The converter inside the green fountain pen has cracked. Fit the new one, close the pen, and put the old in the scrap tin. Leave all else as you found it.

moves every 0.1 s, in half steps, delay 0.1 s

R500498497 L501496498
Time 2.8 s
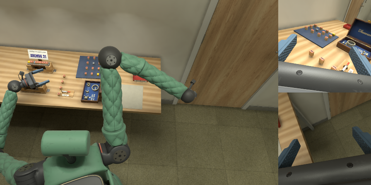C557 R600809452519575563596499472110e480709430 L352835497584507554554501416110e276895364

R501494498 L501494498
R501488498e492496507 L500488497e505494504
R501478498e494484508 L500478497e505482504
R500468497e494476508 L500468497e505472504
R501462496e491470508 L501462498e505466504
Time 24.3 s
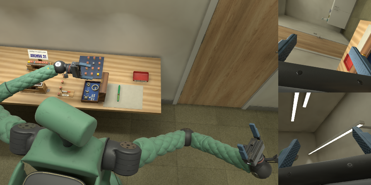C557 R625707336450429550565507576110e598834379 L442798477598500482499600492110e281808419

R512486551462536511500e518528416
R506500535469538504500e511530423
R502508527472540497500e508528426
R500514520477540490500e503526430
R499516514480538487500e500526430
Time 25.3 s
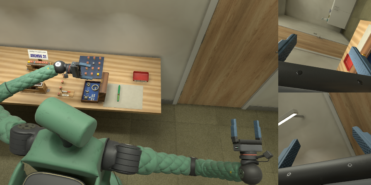C557 R629712352503470595597523504110e605845336 L442798477598500482499600492110e281808420

R499512502477532480500e500504430
R499512502477530480500e502502434
R497510500476530479500e503498432
R497508500476528479500e502494431
R496510502476524479500e499492434
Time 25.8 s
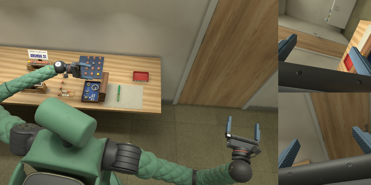C557 R630716353528489595596501472110e606846317 L442798477598500482499600492110e281808420

R495512504477520480500e498492439
R494514508477518480500e498494439
R491518516478512483500e496492442
R490524523477504488500e492494444
R489534532479496492500e488496446
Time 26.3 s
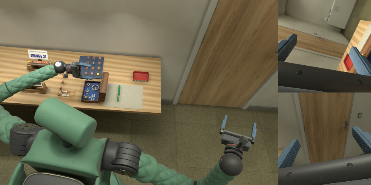C557 R629721357542503591588477460110e605844299 L442798477598500482499600492110e281808420

R488544539480490497500e485502446
R488552543480484503500e484502448
R485560546482480507500e478504449
R482572547483476512500e474508448
R481576546485474516500e474508448
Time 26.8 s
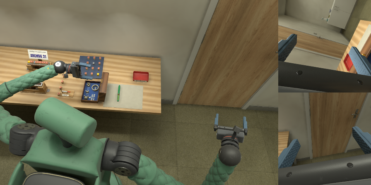C557 R626736369530521593593472477110e601844285 L442798477598500482499600492110e281808420

R479578542486472519500e474508451
R475580536488472523500e471504448
R474578528490474523500e471502448
R474578521491476526500e471502448
R474574515492478527500e473498450
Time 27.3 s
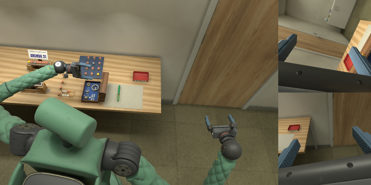C557 R621759380500535594599490504110e592846271 L442798477598500482499600492110e281808420

R473570512492480527500e472494451
R475570506494482528500e472494451
R476564502494484528500e473492452
R477562498494486528500e475490454
R478560496497486528500e473486452
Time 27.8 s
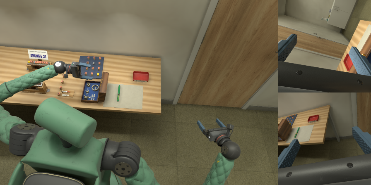C557 R614779382473537589596518521110e583846257 L442798477598500482499600492110e281808420

R479556492497488528500e476486455
R482552487496492529500e475486456
R484550485497494528500e476484459
R485546486498494526500e477482460
R488546483498496526500e479482462
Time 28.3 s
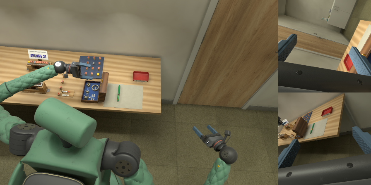C557 R609795380456530585585544528110e575843244 L441798477598500482499600492110e281808420

R489542482498498526500e479482464
R490540480498498526500e479480464
R491538478498498526500e479478464
R494538478499500524500e481478466
R494536478498502523500e481478468
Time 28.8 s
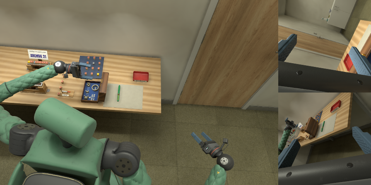C557 R607807375448519584571564529110e567838233 L441798477598500482499600492110e281808420

R497532478496504522500e482480471
R497530478497504520500e482478471
R497530478500502520500e484478471
R498528476498504519500e485478474
R501528476498506519500e484480475
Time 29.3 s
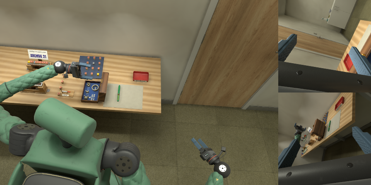C557 R607816369448510585557578526110e561832224 L441798477598500482499600492110e282808420

R501526476498506519500e484480478
R500524477498504516500e487480480
R500522477498504516500e487480480
R501520478498506516500e489482482
R501520478498506513500e489482482
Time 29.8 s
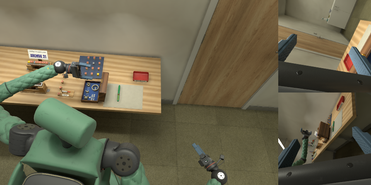C557 R607824363451503587544587522110e556827218 L441798477598500482499600492110e282808420

R500518480499504512500e489484484
R502518481499504512500e491484486
R502516481497506510500e489484484
R502512481498506509500e492484487
R500512483498504509500e493488490
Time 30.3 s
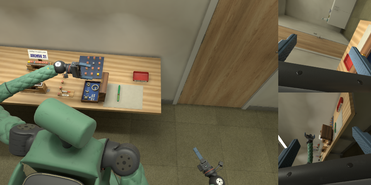C557 R608830358456499590535592518110e552822213 L441798477598500482499600492110e282808420

R501512486500504507500e495490494
R502510487500504507500
R502508487498504506500
R501506488499502504500e498492493
R500504490499502504500e502490494
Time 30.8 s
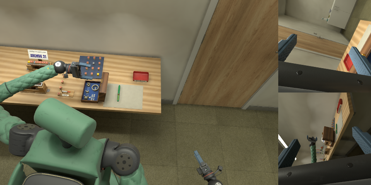C557 R609833355459497591529594516110e550820210 L441798477598500482499600492110e282808420

R500502493e501494496
R499502494500502503500e500496497
R498500496e500496500
Re502498501
hold
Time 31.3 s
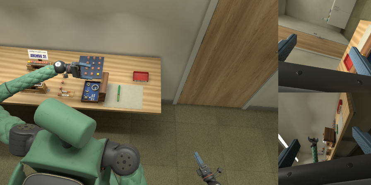C557 R609834353461496592527595516110e549818209 L441798477598500482499600492110e282808420

hold
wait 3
R498496496
R499496494
R498496496
hold
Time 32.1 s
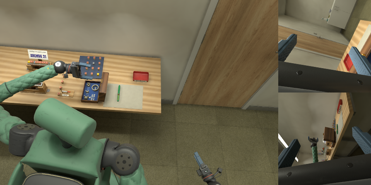C557 R609834353461496592527595516110e549818209 L441798477598500482499600492110e282808420

hold
R495498504498500499500e496512505
R486498515498500496500e490528510
R468500536497502488500e479554522
R454500558494502481460e470582537 L498498499500500500460
R446498575492504477460e472594551 L498498499500500500460
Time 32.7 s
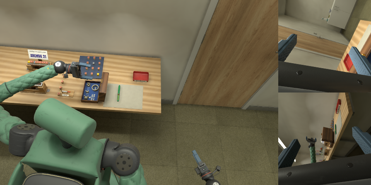C557 R605834357461500592531594514110e546824211 L441798477598500482499600492110e282808420

R446496585491504476460e485586556 L498498499500500500460
R453494590491502476460e522546544 L498498496502500501460
R459492592491502476469 L498496496502500501460
R463492590491502476500 L500496497500500500471
R463492590490502473500
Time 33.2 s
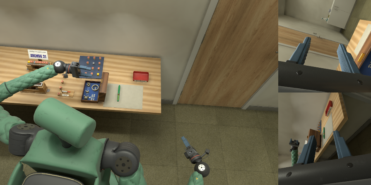C557 R592833381465515592552585505035e548840223 L441798477598500482498600492046e281808420

R461492588490500473500
R457494588491500476500e618454543
R449498584491500476500e596486562
R442498584489500474500e588500576
R434500581489500474500e586500585
